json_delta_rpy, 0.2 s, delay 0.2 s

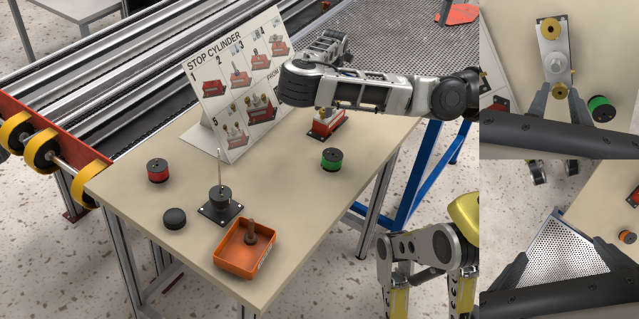R 402 -32 1092, 0 0 -100, 0 100 0, 110. L 333 358 889, 0 0 -100, -93 -37 0, 32. Base. Camera -681 773 1699, 72 -12 -68, -17 -99 0

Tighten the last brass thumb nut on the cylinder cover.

{"left": {"rotation": {"roll": 0.0, "pitch": 0.0, "yaw": 0.3}, "grip": 0.00}}
